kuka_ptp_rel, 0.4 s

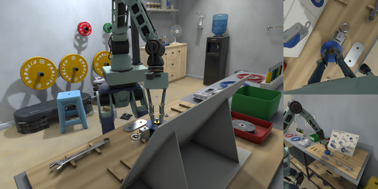R joints 7 33 16 114 -46 24 -112, 556 18 73, 30 -12 -95, -37 -93 0, 20. Torso joints 343. Base. Camera 1168 -242 424, -89 29 -35, 32 95 -4

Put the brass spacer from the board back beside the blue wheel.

PTP_REL {A1 -0.04, A2 -0.02, A3 -0.02, A4 0.04, A5 -0.02, A6 -0.01, A7 0.05}
GRIP(37.0)
